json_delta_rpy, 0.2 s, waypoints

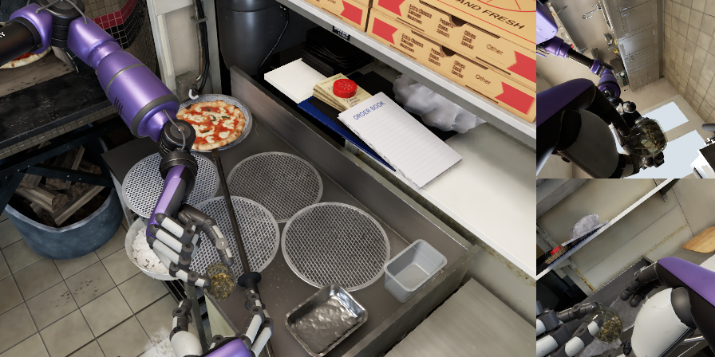R 687 250 1189, -20 92 -34, 98 21 0, 112, tips 27 12 218, 41 150 219, 11 150 219, -17 70 115, -37 69 105. L 664 317 1226, 78 -54 -30, 57 82 0, 26, tips 25 -45 218, 26 -116 219, 12 -79 109, -18 -75 98, -39 -73 89. Camera 853 -234 2106, -8 69 -72, 99 12 0

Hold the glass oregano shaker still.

{"right": {"position": {"x": -4.7, "y": 29.8, "z": 1.4}, "rotation": {"roll": 0.0, "pitch": -0.2, "yaw": -0.5}, "grip": 0.62, "thumb": {"thumb_x": 0.0, "thumb_y": 4.0, "thumb_z": 0.0}, "index": {"index_x": 0.0, "index_y": -5.0, "index_z": 0.0}, "middle": {"middle_x": 0.0, "middle_y": -5.0, "middle_z": 0.0}, "ring": {"ring_x": 0.0, "ring_y": 0.0, "ring_z": -0.1}, "little": {"little_x": 0.4, "little_y": 0.0, "little_z": 0.2}}, "left": {"position": {"x": -0.1, "y": 0.0, "z": 0.5}, "rotation": {"roll": -0.1, "pitch": 0.0, "yaw": 0.0}, "grip": 0.07, "thumb": {"thumb_x": 1.9, "thumb_y": -25.9, "thumb_z": -6.1}, "index": {"index_x": 3.5, "index_y": 24.7, "index_z": -6.9}, "middle": {"middle_x": 0.0, "middle_y": -0.1, "middle_z": 0.0}, "ring": {"ring_x": 0.4, "ring_y": -0.1, "ring_z": 0.3}, "little": {"little_x": 0.7, "little_y": 0.1, "little_z": 0.0}}}
